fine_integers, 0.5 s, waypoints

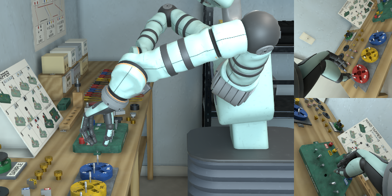R 447 -168 126, 0 0 -100, 94 34 0, 2, tips 14 31 105, 20 45 106, 5 47 106. L 397 453 217, 0 0 -100, -94 34 -1, 19, tips 13 -23 105, 20 -55 105, 5 -55 105. Base. Camera 198 1555 617, 7 -96 -26, -100 -7 -1
44702,-16776,12569,18099,25655,-8,226,1355,3086,10472,1978,4467,10550,484,4676,10553,39669,45297,21657,-18046,25679,-67,1925,1315,-2350,10471,1965,-5521,10547,502,-5549,10546,0,0,0

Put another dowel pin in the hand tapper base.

44823,-17083,9014,18108,25672,15,0,1325,3536,10352,1925,4242,10461,557,4514,10467,39712,45161,21685,-18046,25680,-47,1932,1320,-2343,10473,1962,-5516,10549,500,-5613,10549,-2,-7,-1
